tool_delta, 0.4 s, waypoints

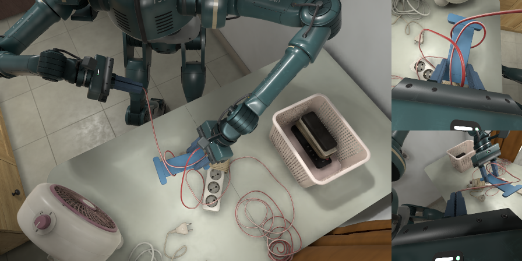R -168 635 405, 88 47 0, 0 0 -100, 2. L -11 763 243, -57 79 -22, -37 -1 93, 46. Camera 911, -1 92 40, 100 1 0

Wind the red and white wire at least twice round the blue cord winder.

R415483535501500500498 L529480429500500500490
